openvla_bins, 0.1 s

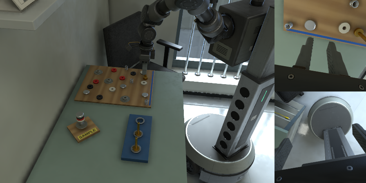R 406 -461 1424, -2 77 64, 85 -32 42, 110. L 38 -108 1205, -3 77 64, 12 -63 77, 26. Base. Camera 1616, 2 -77 -64

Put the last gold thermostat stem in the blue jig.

128 128 128 128 128 128 255 129 119 145 128 128 128 60 128 128 128
